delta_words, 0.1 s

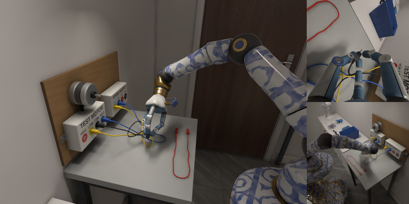R -8 410 593, -25 67 -70, -92 -39 -3, 15, tips 0 -12 150, 18 11 146, -10 10 150. Camera 505, 1 43 90, 100 -2 0

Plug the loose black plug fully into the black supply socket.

R left 4 up 4 away 30 cw 10 close 15t500508497i500500500m510487493
